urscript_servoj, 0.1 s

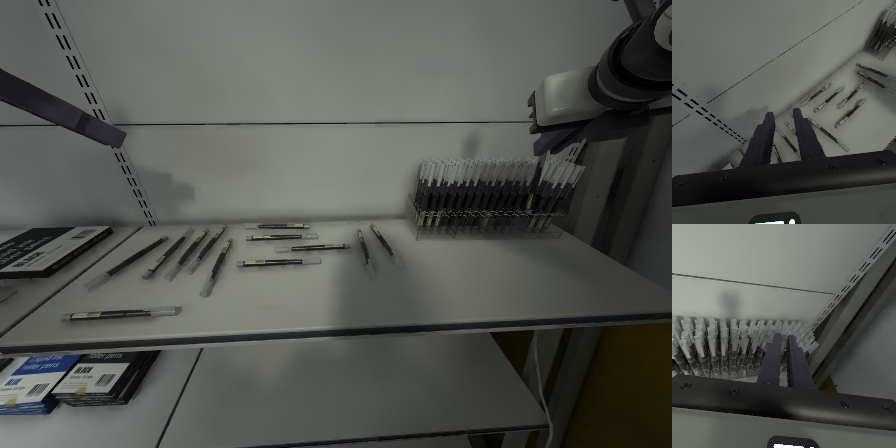R joints 126 41 -94 100 66 -87 56, 611 -233 1287, 82 -21 -54, -10 -97 23, 9. L joints 101 82 -37 105 103 -103 12, 405 406 1313, 70 -23 -67, -31 -95 0, 30. Torso joints 374. Base. Head 13 31. Camera 158 21 1367, 83 19 -51, 23 -97 0
servoj([2.2027, 0.7108, -1.6421, 1.7516, 1.1437, -1.5125, 0.9714]) # right
rq_move(236) # right
servoj([1.7541, 1.4286, -0.6436, 1.8279, 1.7900, -1.7977, 0.2072]) # left
rq_move(196) # left
set_torso([0.374])
set_base([0.000, 0.000, 0.0000])
set_head([0.2296, 0.5403])

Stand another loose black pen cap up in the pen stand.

servoj([2.1770, 0.7438, -1.5969, 1.6430, 1.2428, -1.4716, 0.9045]) # right
rq_move(254) # right
servoj([1.7535, 1.4289, -0.6439, 1.8271, 1.7900, -1.7972, 0.2062]) # left
set_base([0.000, 0.000, 0.0001])
